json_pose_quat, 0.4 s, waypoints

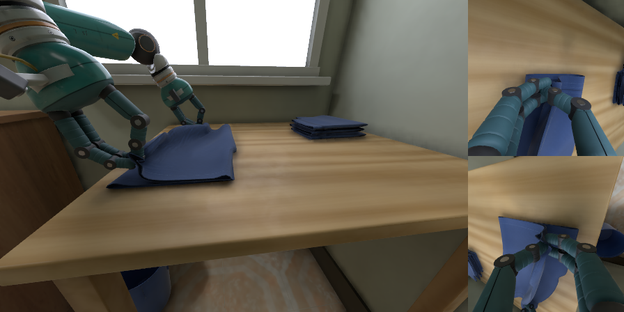R 363 222 815, 19 -39 -90, -36 82 -44, 0, tips 0 -5 141, 12 6 144, -12 7 144. L 657 249 805, 39 -36 -85, 27 -84 48, 0, tips 0 -2 142, 12 0 145, -12 3 144. Base. Head 13 23. Camera 181 21 908, 90 21 -38, 23 -97 0
{"right": {"position": [0.363, 0.222, 0.815], "rotation": [0.053, -0.201, 0.954, -0.217], "gripper": 0.000, "thumb": [0.000, -0.005, 0.141], "index": [0.012, 0.006, 0.144], "middle": [-0.012, 0.007, 0.144]}, "left": {"position": [0.657, 0.249, 0.805], "rotation": [0.220, 0.945, 0.180, 0.164], "gripper": 0.000, "thumb": [0.000, -0.002, 0.142], "index": [0.012, 0.000, 0.145], "middle": [-0.012, 0.003, 0.144]}, "base": [0.000, 0.000, 0.000], "head": [0.228, 0.395]}

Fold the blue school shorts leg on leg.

{"right": {"position": [0.361, 0.229, 0.812], "rotation": [0.053, -0.201, 0.953, -0.221], "thumb": [0.000, 0.017, 0.127], "index": [0.012, -0.012, 0.134], "middle": [-0.012, -0.013, 0.134]}, "left": {"position": [0.655, 0.258, 0.803], "rotation": [0.233, 0.941, 0.181, 0.167], "thumb": [0.000, -0.010, 0.138], "index": [0.012, 0.009, 0.141], "middle": [-0.012, 0.009, 0.141]}}
